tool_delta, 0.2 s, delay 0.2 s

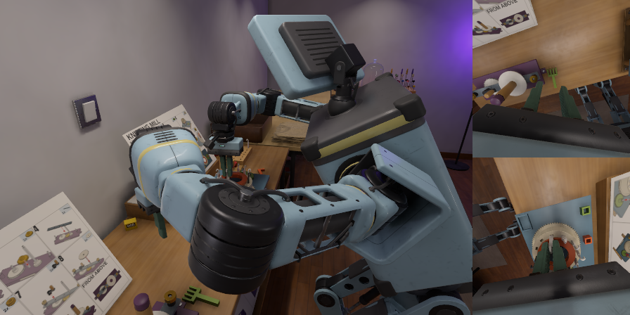R -46 440 853, 3 100 -1, -95 3 30, 8. L -165 410 526, 1 100 0, 73 -1 68, 34. Base. Camera 620, -1 41 91, 100 4 0

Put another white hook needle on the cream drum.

R499501510500500500498 B500500500
